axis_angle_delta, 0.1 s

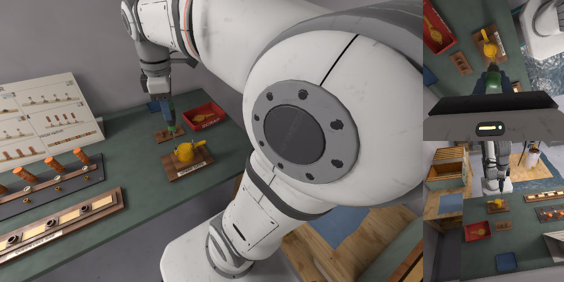R 397 26 264, -1 0 -100, -94 34 1, 29. Camera -7 107 562, 59 -33 -73, -49 -87 0

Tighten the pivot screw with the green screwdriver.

position: 0.2 -0.1 0.1; rotation: 0.01 0.00 1.00 31.2; gripper: 0.0
